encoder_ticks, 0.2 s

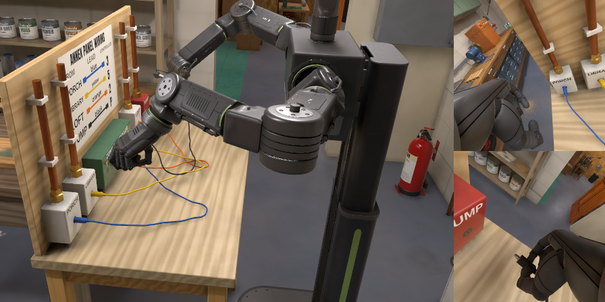R joints 106 53 -136 95 -106 70 -39, 518 -387 81, 12 20 -97, -4 -98 -21, 2, tips 16 28 90, 16 47 92, 6 38 53, -9 36 46, -19 35 42. L joints 132 79 -131 130 -120 74 -94, 462 331 243, 6 -11 -99, -87 -50 1, 13, tips 14 -21 90, 14 -58 92, 5 -37 62, -8 -34 55, -18 -33 50. Torso joints 795. Base. Camera 196 1126 735, 7 -88 -47, -99 -10 4
3253,2656,500,3124,838,2842,1606,2,16,28,90,16,47,92,6,38,53,-9,36,46,-19,35,42,3554,2950,562,3524,687,2889,982,13,14,-21,90,14,-58,92,5,-37,62,-8,-34,55,-18,-33,50,795,0,0,2048

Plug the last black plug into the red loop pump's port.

3252,2654,501,3119,839,2839,1601,1,16,46,80,20,29,76,6,38,53,-9,36,47,-18,35,42,3554,2950,562,3524,687,2889,982,14,14,-21,91,14,-59,91,5,-37,62,-8,-34,55,-18,-33,50,795,0,0,2048
